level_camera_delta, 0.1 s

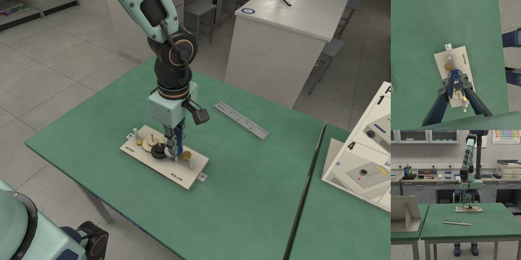R -29 463 353, 0 100 0, -52 1 -85, 15. Base. Camera 564, 4 75 66, 100 -5 0

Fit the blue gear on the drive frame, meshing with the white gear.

R500503500500500500485
